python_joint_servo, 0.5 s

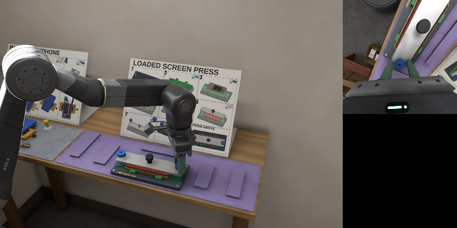R joints 26 41 64 0 75 -163, 555 -310 56, 0 0 -100, 68 74 0, 38. Torso joints 287. Base. Camera -33 -709 677, 69 50 -52, 57 -82 -3
arm.servo_j([0.449, 0.716, 1.115, 0.003, 1.313, -2.848])
arm.gripper.move(0.038)
torso.move(0.287)
base.move(0.000, 0.000, 0.000)

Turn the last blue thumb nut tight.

arm.servo_j([0.450, 0.711, 1.122, 0.005, 1.303, -2.661])
arm.gripper.move(0.000)
